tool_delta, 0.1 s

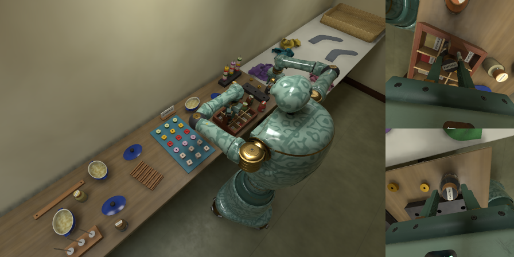R 606 1016 1129, 0 100 1, 69 0 -72, 48. L 257 985 806, 0 100 0, -80 0 60, 32. Base. Camera 1958, 2 82 58, 100 -2 0

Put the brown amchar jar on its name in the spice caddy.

R500500500500500500500 L500499521500500500468 B500500500
